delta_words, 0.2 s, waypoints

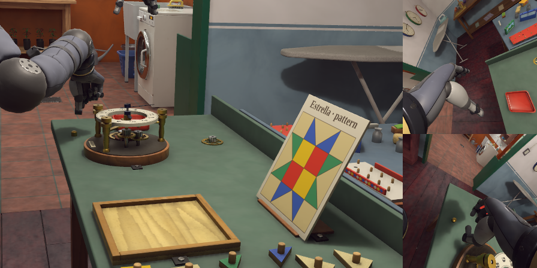R -283 362 1397, 2 100 9, -2 -9 100, 15, tips 17 26 106, 17 68 108, 6 43 70, -10 41 61, -22 40 56. L -176 120 1622, 0 100 0, -83 0 -56, 96, tips 15 12 123, 21 -106 124, 4 -106 125, -13 -107 122, -28 -104 102. Base. Camera 1230, 1 28 96, 100 -5 0

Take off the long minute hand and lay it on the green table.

R right 29 up 35 near 23 cw 2 open 1t500499500i500501500m500501504r500500502l501500502 L right 0
